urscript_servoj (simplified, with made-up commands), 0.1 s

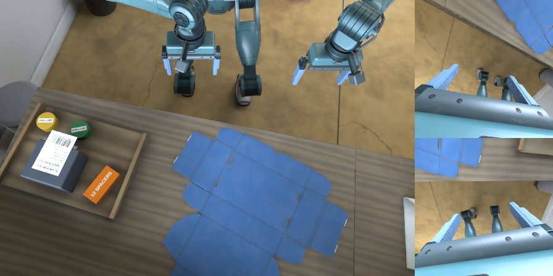R joints 113 28 -93 89 -70 98 -118, 469 -106 184, 0 0 -100, 0 -100 0, 110. L joints 116 41 -100 85 108 -98 44, 501 227 183, 0 0 -100, 0 -100 0, 110. Torso joints 243. Base. Camera 910 -89 828, -36 3 -93, 2 100 2
right: servoj([1.9645, 0.4932, -1.6285, 1.5555, -1.2250, 1.7038, -2.0654])
right: rq_move(0)
left: servoj([2.0163, 0.7172, -1.7503, 1.4883, 1.8933, -1.7154, 0.7645])
left: rq_move(0)
set_torso([0.243])
set_base([0.000, 0.000, 0.0000])

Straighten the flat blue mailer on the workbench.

right: servoj([1.9649, 0.4919, -1.6286, 1.5553, -1.2248, 1.7045, -2.0646])
left: servoj([2.0164, 0.7189, -1.7501, 1.4896, 1.8933, -1.7148, 0.7643])
set_base([0.031, 0.033, -0.0380])
